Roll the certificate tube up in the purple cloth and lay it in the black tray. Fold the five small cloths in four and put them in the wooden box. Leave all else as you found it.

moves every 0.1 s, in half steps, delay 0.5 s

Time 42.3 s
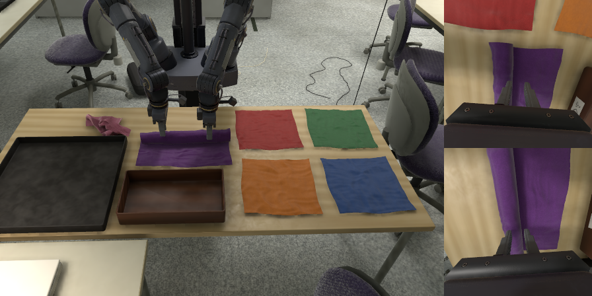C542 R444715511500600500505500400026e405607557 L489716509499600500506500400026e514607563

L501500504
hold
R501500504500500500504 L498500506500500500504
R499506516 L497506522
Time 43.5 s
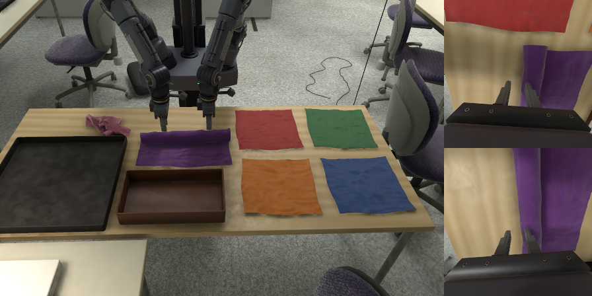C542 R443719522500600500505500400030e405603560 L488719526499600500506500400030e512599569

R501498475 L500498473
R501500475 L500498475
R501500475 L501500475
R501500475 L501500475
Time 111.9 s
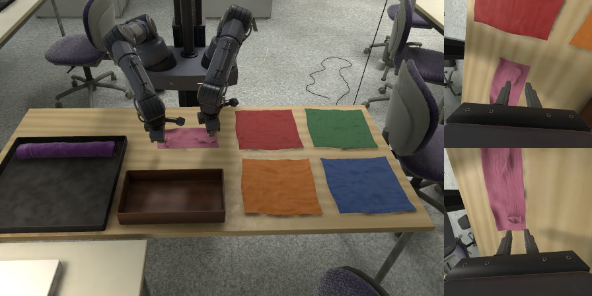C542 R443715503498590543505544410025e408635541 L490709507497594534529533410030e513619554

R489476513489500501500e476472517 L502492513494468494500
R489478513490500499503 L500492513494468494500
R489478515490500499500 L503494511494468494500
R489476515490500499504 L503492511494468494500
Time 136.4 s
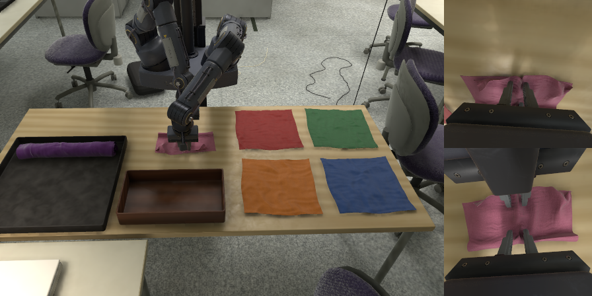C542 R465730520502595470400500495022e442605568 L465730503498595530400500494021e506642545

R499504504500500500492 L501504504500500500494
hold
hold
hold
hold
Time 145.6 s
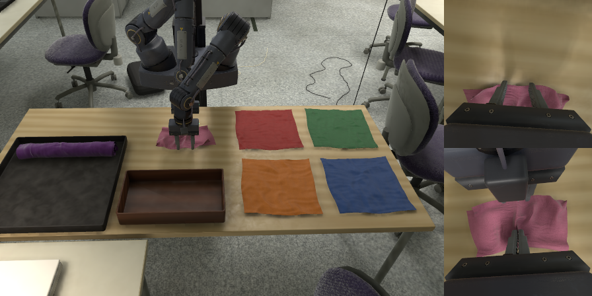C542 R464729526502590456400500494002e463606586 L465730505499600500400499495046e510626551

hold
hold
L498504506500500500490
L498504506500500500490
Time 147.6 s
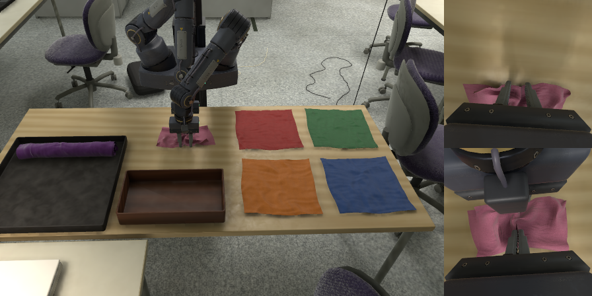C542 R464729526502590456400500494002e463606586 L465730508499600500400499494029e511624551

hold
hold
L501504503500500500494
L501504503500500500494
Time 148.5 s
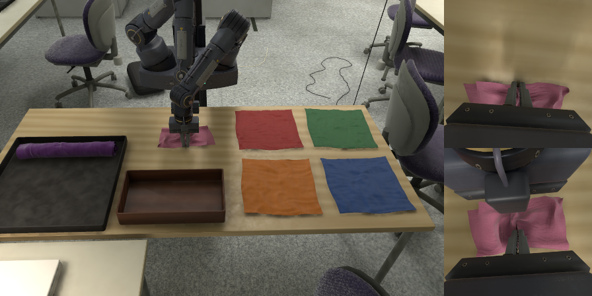C542 R464729526502590456400500494002e463606586 L465730508500600500400500494004e510624551

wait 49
L499504504
L499500504
hold
hold
hold
R499498504506500500500 L499492502511500499500
R499492502511500499500 L500484500521500500500
R498484499508500500500 L499478497527500502500
R498480499 L497476501527500502500
R499478502 L499476504525500501500
R499482502 L499478502523500501500
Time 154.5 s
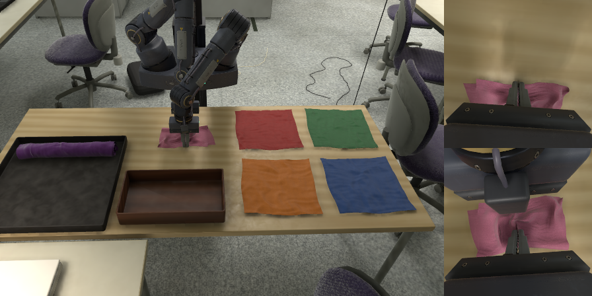C542 R464729526502590456400500494002e463606586 L465730508500600500400500494002e510624551

R499488502 L499486502516500501500
R499492502 L499492502510500501500
hold
hold
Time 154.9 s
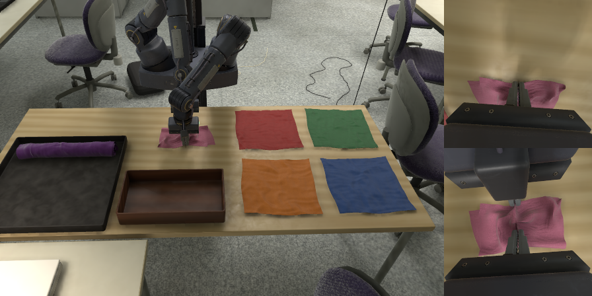C542 R464726526502592460400500494002e454601582 L465727508499599517400500494002e511630549

hold
R499512502506500500500
R499524502510500501500
R500528500511500499500
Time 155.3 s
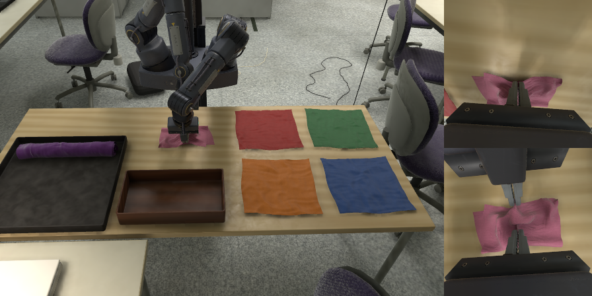C542 R464723526502592460400500494002e451599582 L465724508498596529400500494002e509634547

R499524502507500498500
R499514502504500499500
R499508502502500501514
hold
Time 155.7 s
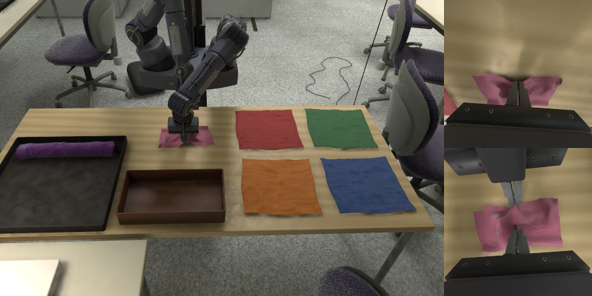C542 R464723526502592461400500494002e450599581 L465723508498596530400500494002e509634547

hold
R499502502
hold
hold
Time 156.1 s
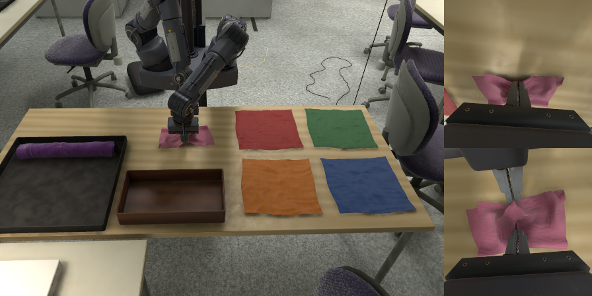C542 R464729526502594467400500494002e448602574 L465724508498596530400500494002e509634547

R499500502500500500514
hold
hold
hold
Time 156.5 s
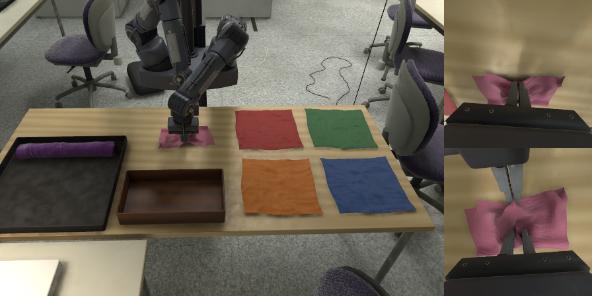C542 R464730526502595468400500494016e448603574 L465724508498596530400500494002e509634547

R499498502498500499514
hold
hold
R500500500
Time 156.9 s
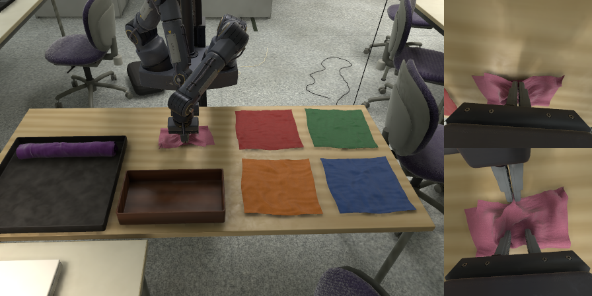C542 R464730526502595468400500494030e448603574 L465723508498596530400500494002e509634547

hold
hold
R499498502500500500503
R499492504
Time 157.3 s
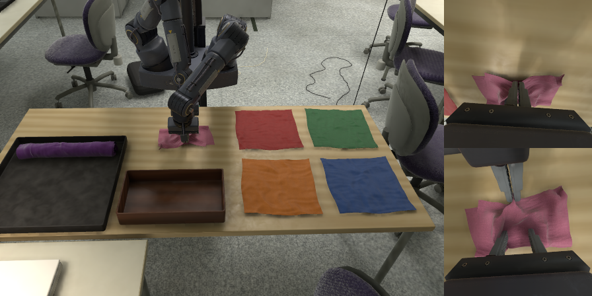C542 R464730526502594467400500494044e448603574 L465724508498596530400500494002e509634547

R500482508
R496462513504500501500
R491448516506500500497e429462499
R490460512
R494484505502500501500
hold
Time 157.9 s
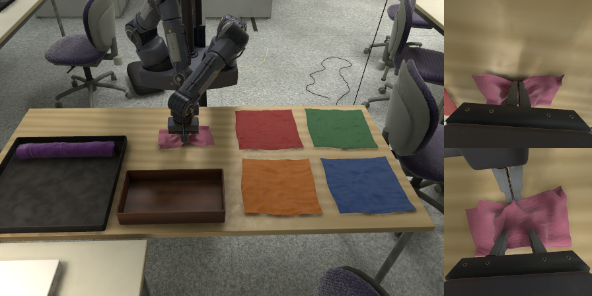C542 R464729526502594467400500494045e448602574 L465724508498596530400500494002e509634547

hold
hold
hold
R491492503502494501500
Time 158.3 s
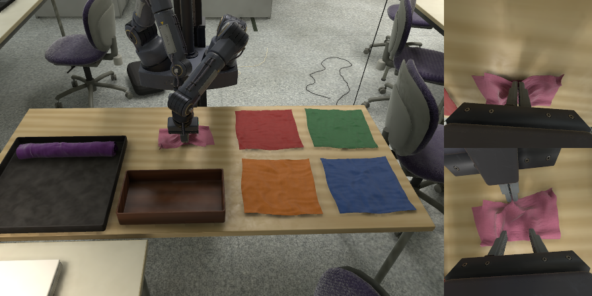C542 R462721528502595470400500494047e438596575 L465724508498596530400500494002e509634547

R481484507505486504500
R470476507507480504500
R465472510508476507500
R462470509508474507500
R462470509510474507497
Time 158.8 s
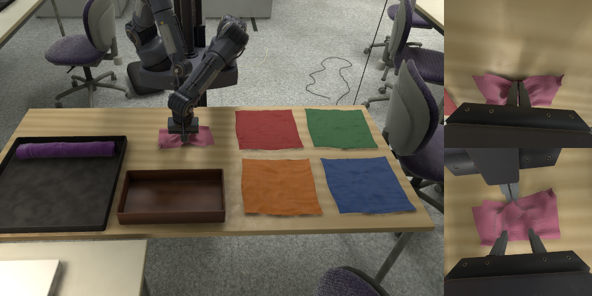C542 R462721528502596470400500494044e438596575 L465724508498596529400500494002e509634547

R462470509511474506500
R462470509511474506500
R470476509507480504500
R479482508505486504500
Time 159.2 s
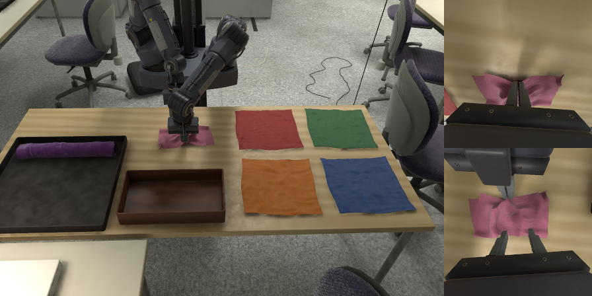C542 R457717529502597475402497482044e426593574 L465724508498596530400500494002e509634547

R490492505503492503500
hold
hold
R496496499500494500500 L500486508494500498500
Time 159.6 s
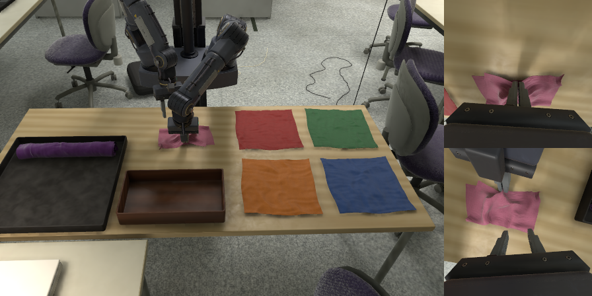C542 R448710531502599483408495461041e411591573 L465724508498596530400500494002e509634547

R486492498502484501500 L500472515490500499500
R478488495501476503500 L499462523485500500500
R475488494503472503500 L499462531484500499500
R473488493503468503500 L498466541484502499500
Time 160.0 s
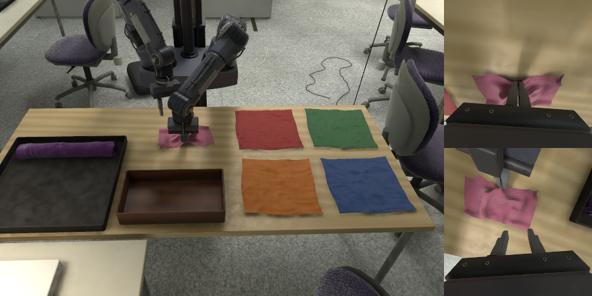C542 R446708532501599485410494456041e407591574 L465724508498596530400500494002e509634547

R473488493504468501497 L498472547487500500500
R473488493503468503500 L498478552487500500500
R473486492503468503500 L500480554487500500500
R473486493503468503500 L499484556488500498500
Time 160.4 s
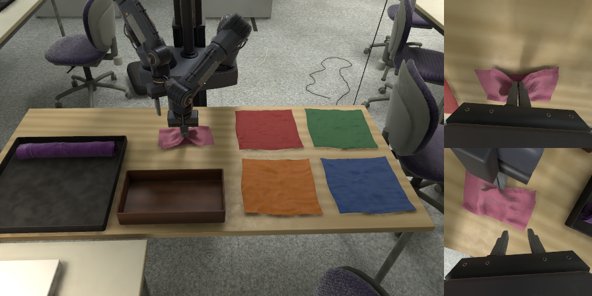C542 R443707531502599486415494447041e404591574 L465719510499597523400500494002e512627550

R473488493503470503500 L498490554490500499500
R473488493503468503500 L497500556492500500500
R473486493503468503500 L498508554494500500500
R473486493503468503500 L498516554
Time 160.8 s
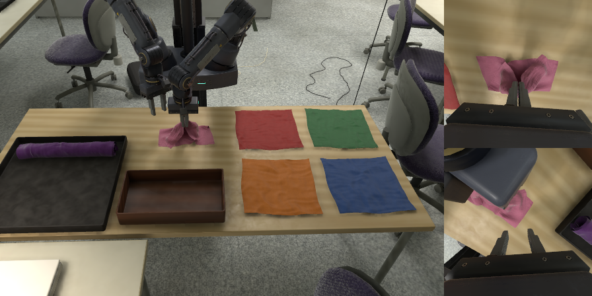C542 R437705529503599490432494427039e396591575 L464713521499599511400500495002e515615557

R473486492504468501500 L498524552496500499500
R473488493504468501500 L498528552
R471488493503468503500 L498528552496500501500
R473488493503470503500 L499530550
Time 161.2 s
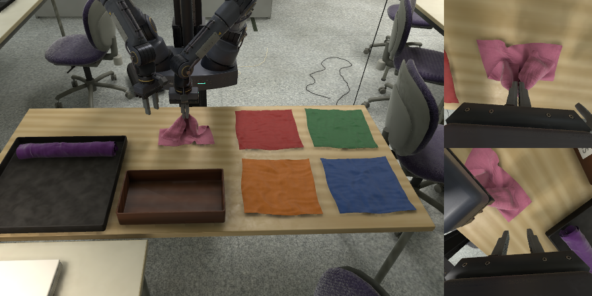C542 R431702527503600493451495413038e390592575 L464712532500600504400500494002e516606563

R473488493503470503500 L498532547497500501500
R473486493503468503500 L498538546498500499500
R475486494501470503500 L499538542
R478490495501476503500 L498532533
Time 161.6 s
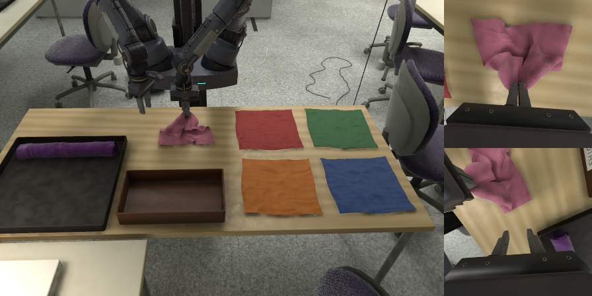C542 R425700525503600496472497404038e385593576 L463717543500600502400500494002e513603566

R487494496502484501500 L500522521
R494496500502492501500 L502512513
hold
R501498503499498502500
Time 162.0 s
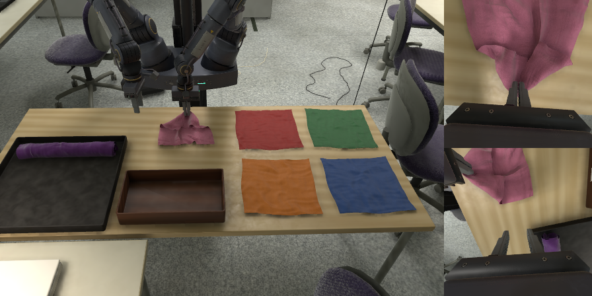C542 R419697523501600499495499400038e382594577 L463725553500600500400500494002e508603566

R500498500
R500498500500500500500 L500500500
hold
L500500500500500500518
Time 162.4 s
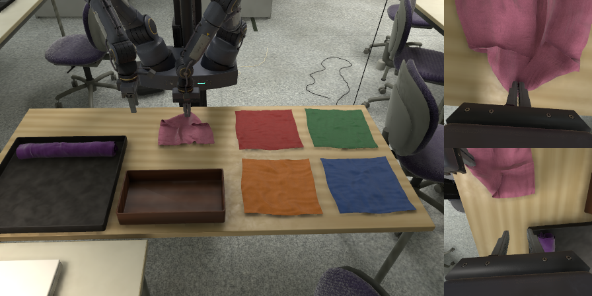C542 R416696523501600500505500400038e380595577 L462729556500600500400500494002e503604565

hold
L501500503500500500538
L501500503
hold
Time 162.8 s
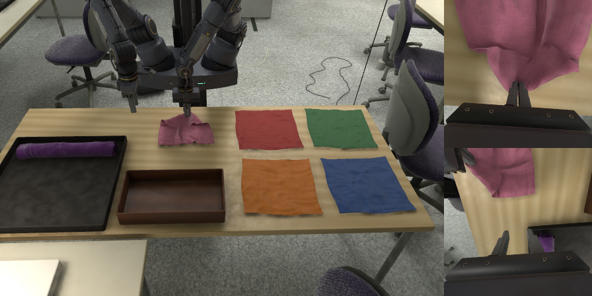C542 R416696522500600500506500400038e380595577 L462729556500600500400500494002e503604565

hold
hold
hold
hold
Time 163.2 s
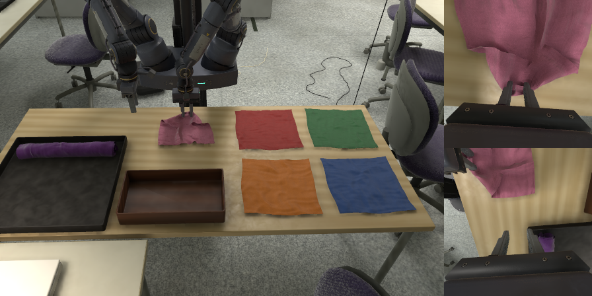C542 R416696522500600500505500400038e380595577 L462729556500600500400500494030e503604565

L501486503
L502472501
L503452497500496500500
L506442494500490500500
L506458495
L503484499
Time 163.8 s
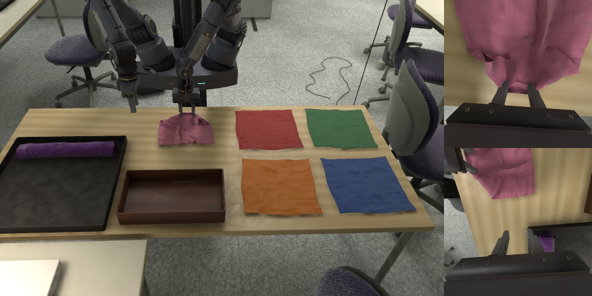C542 R416696522500600500505500400038e380595577 L462729556500600500400500494040e503604565

hold
hold
hold
hold
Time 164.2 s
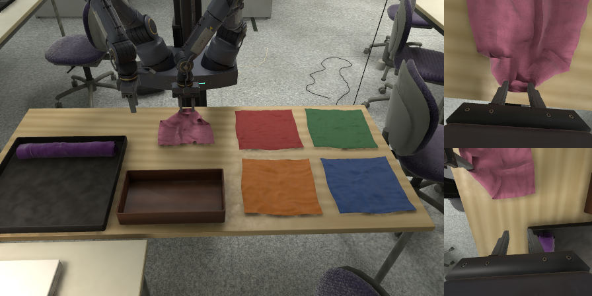C542 R416696522500600500505500400038e380595577 L463720555500600500400500491040e508599569

hold
L503500503
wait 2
L500498500
hold
R504500501 L503496497500494500500
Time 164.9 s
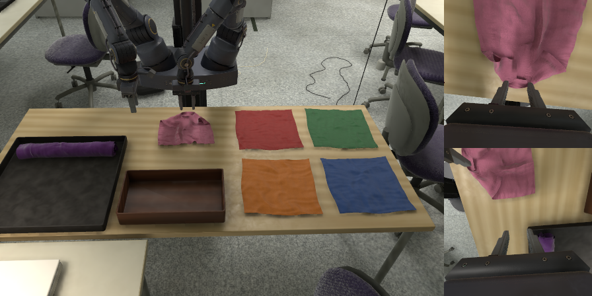C542 R416696522500600500505500400038e380595577 L463718555500600500400500490040e510599570

R510504501 L509492490500486500500
R516508501500500500497 L516488482500476500497
R523512499 L520484475500468500500
R524512497 L522480471500464500500
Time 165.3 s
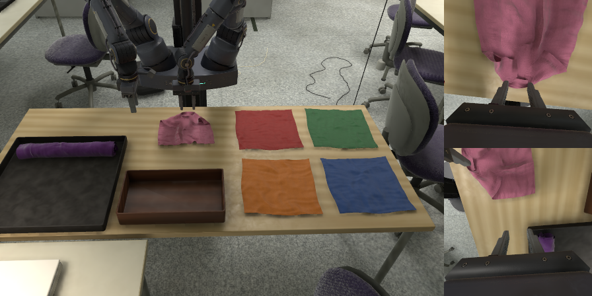C542 R416696522500600500505500400038e380595577 L463719555500600500400500490040e510599570

R526512498 L522478469500462500500
R525514500 L522478469498462499500
R525514500 L524480470498462499500
R523514499 L522484469500464500500
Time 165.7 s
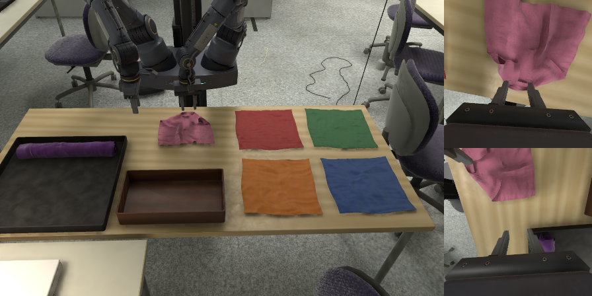C542 R419697522500600500505500400038e381595576 L465717552500600500402500478040e511598571

R524514497 L522486469500462500500
R522514496 L524492470500462500500
R521516498 L524500472500462500500
R521516498 L524508472500462500497
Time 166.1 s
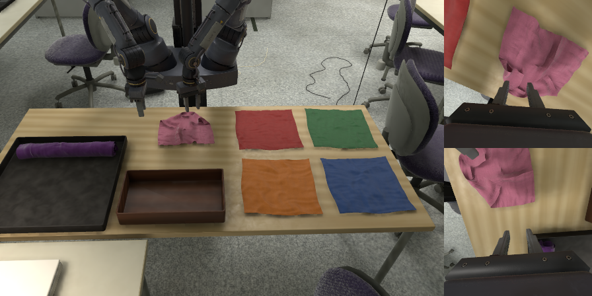C542 R424700521500600500505500400035e384597572 L470713545500600500412500452037e515596573

R520518496 L522510471498462499500
R520518496e509516480 L522510471498462499500
R520520498e509516480 L521508473500464500500
R518520497e510516480 L523510474500464500500
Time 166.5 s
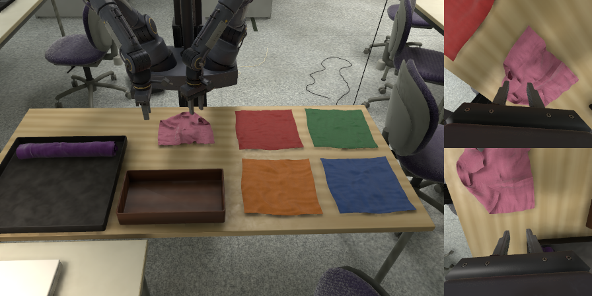C542 R429704521500600501505500400035e386599569 L475710539500600500428500430037e517596574

R520520498 L521510473500464500500
R518520497 L522510471500462500500
R518520497 L522508471498462499500
R518518497 L524508472498462499500
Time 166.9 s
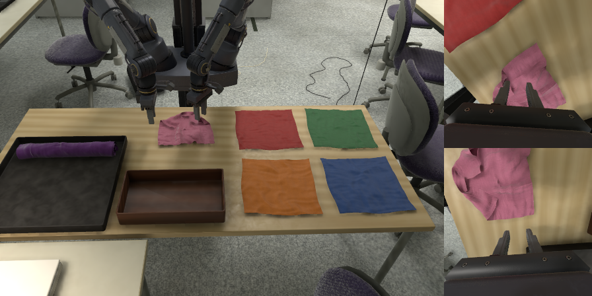C542 R433708520500600501505500400035e389601565 L479713532500600500451500413034e517597572

R520518498 L521508473500464500500
R516516497 L520508477500468500500
R511512497 L514506483500476500500
R506506500 L507502490500486500500
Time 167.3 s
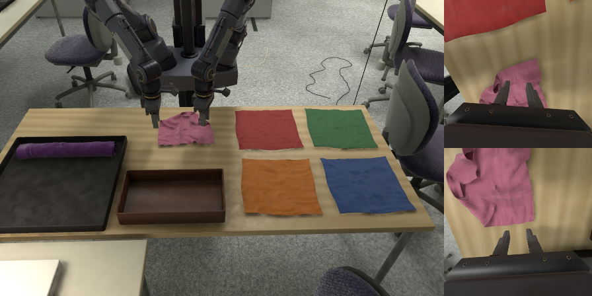C542 R437713519500600501505501400035e392604561 L484715526500600500476500403034e516599570

R504502501 L503500497
L503500499498498499500
hold
L499498502
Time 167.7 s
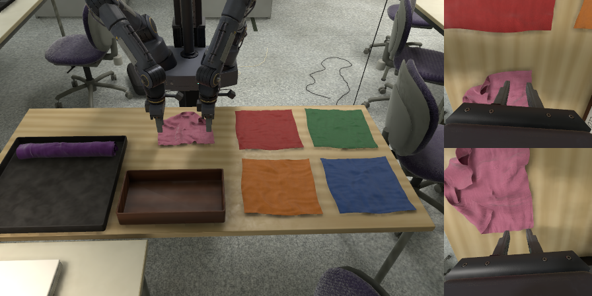C542 R440717518500600501505501400035e395607558 L488717521500600500501500400034e516601567

hold
hold
hold
R500514487 L496512499
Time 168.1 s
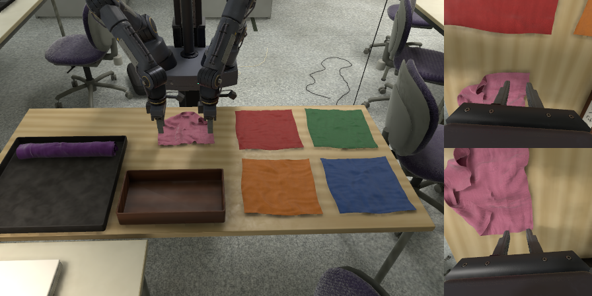C542 R441717517500600500505500400035e396608557 L489718519500600500505500400034e516602567

R499530477 L493528496
R500544481 L495544496
R500544494 L500546500
R500540500 L501542503
R499530502 L499530502
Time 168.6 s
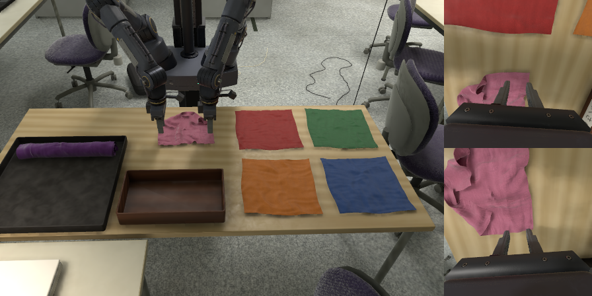C542 R441717517500600500505500400035e396608557 L489718519500600500505500400034e516602567

R499520502 L499518502
R499512502 L499512502
R499506502 L501508503
R501506503 L501506503
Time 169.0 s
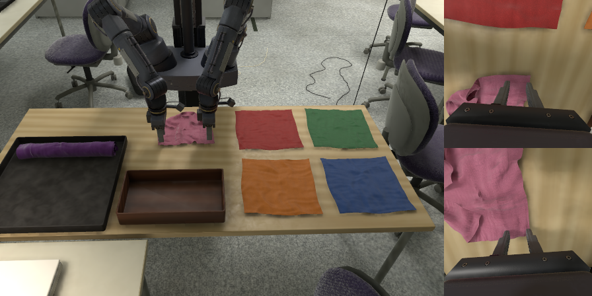C542 R441725514500600501505501400035e397614552 L488725519501600500505500400034e514607563

R501504503500500500497
hold
R499504502500500500492 L501506503500500500492
hold
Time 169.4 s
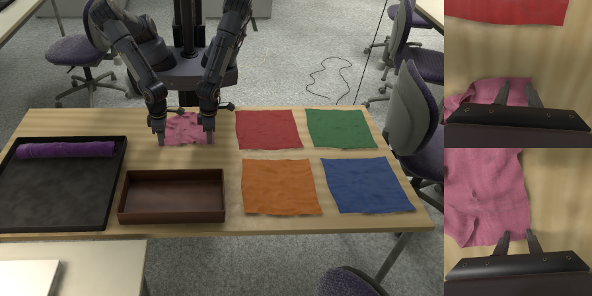C542 R441730514500600500505500400035e398616551 L488730519501600500505500400034e512610560

hold
hold
hold
hold
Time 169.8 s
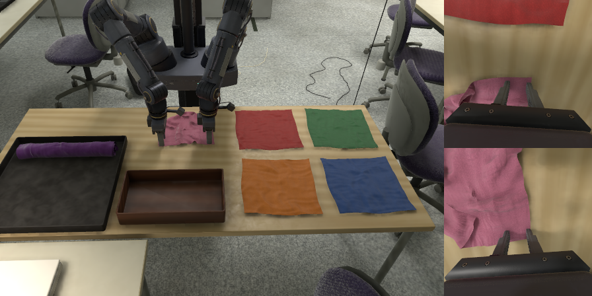C542 R441731514500600500505500400035e399617550 L488731519500600500505500400034e513610560

R499504502500500500493 L501506503500500500493
hold
R499504502500500500493
hold
hold
